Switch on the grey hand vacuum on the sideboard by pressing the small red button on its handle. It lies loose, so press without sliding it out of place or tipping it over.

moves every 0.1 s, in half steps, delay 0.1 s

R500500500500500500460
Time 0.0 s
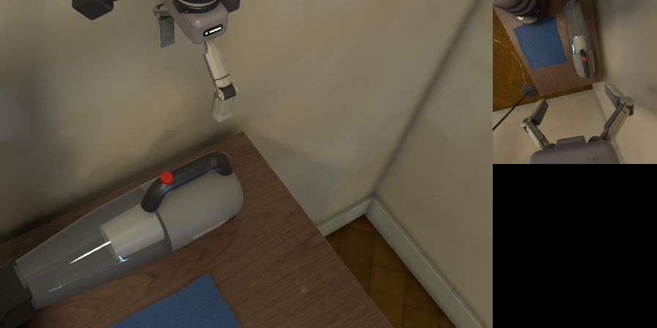C556 R500614348501600500445501583092

R495512504500500500460
R492530511500500500460
R486550517500500500460
R484568521500500500460
R484580521500500500460
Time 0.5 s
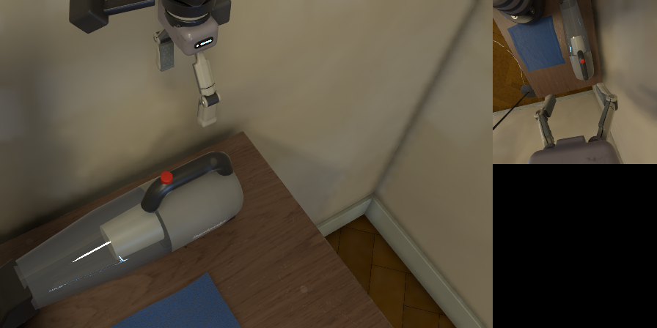C556 R497625351501600500445501583060

R488584518500500500460
R489586517502500501460
R491586513502500501460
R493578510500502500468
R493568508
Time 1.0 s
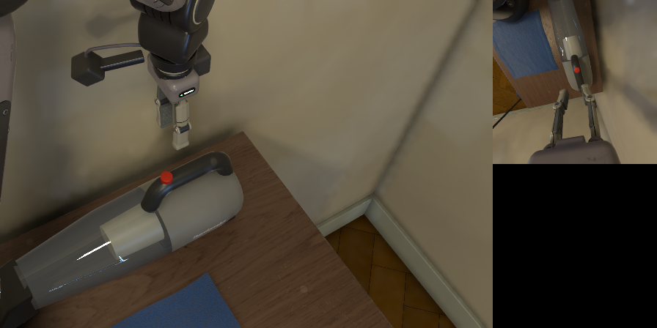C556 R495647356500600500445500584014

R494554506
R496538503
R499522502
hold
hold
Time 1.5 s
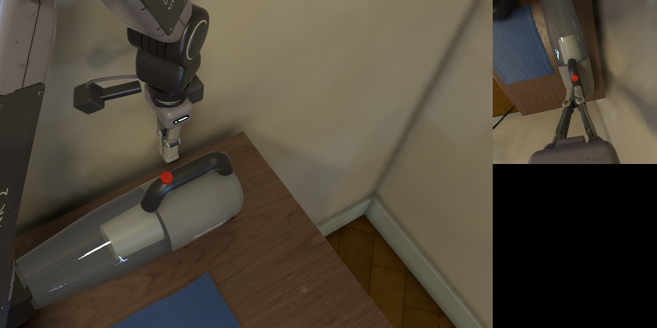C556 R494657357500600500445500584000

hold
R500500500
R500504500
R498520499
R498536499
R498544499
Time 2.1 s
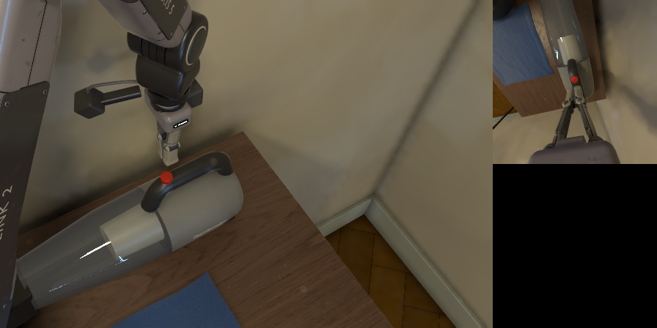C556 R494661357500600500445500584000

R498542499
R498534499
R500526500502498501500
R500518500
R500512500500500500500
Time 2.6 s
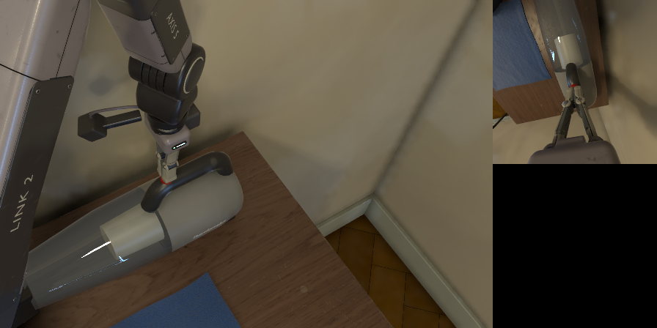C556 R493669356500600501444499583000

R500508500
hold
hold
R498484499499500502540
R499458497499500502540
R498430495500500500540
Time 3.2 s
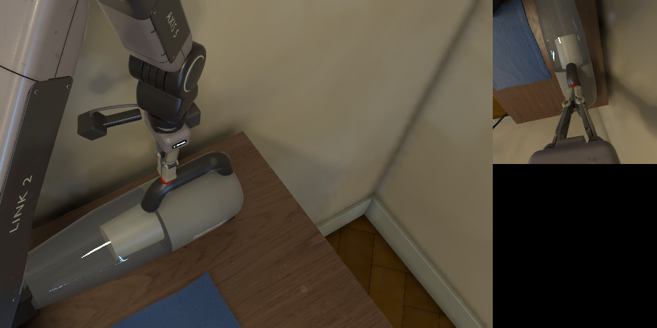C556 R493665356499600500445500583003

R497414494500500500540
R495416488500500500540
R492426485500500500540
R492446485500500500540
R493464487500500500540
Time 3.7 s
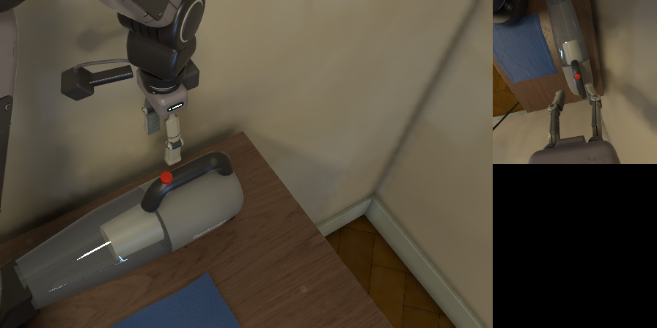C556 R492645353500600501445499583045

R498482492500500500540
R499494497500500500538
hold
hold
hold
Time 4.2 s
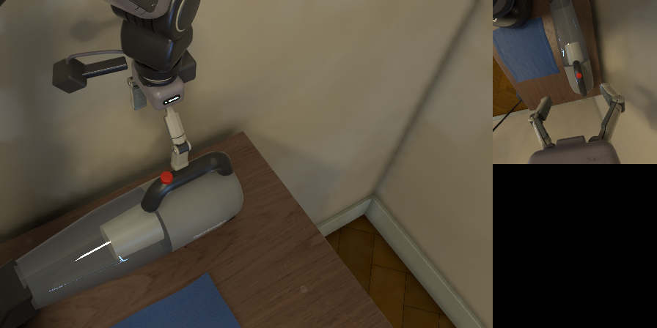C556 R491642352500600501445499583089

hold
hold
hold
hold
hold
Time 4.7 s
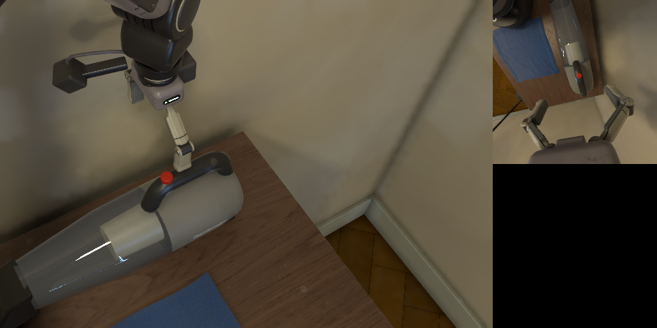C556 R491643352500600501445499583092

hold
hold
hold
hold
hold
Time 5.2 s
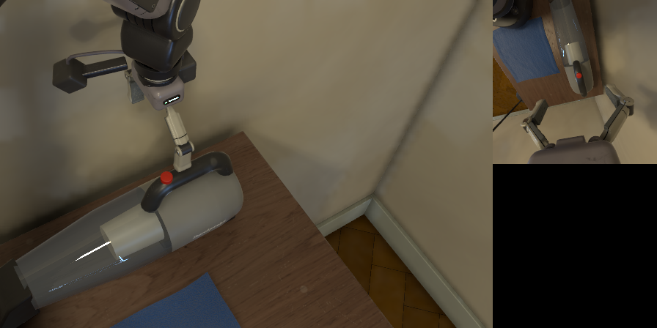C556 R491643352500600501445499583092

done
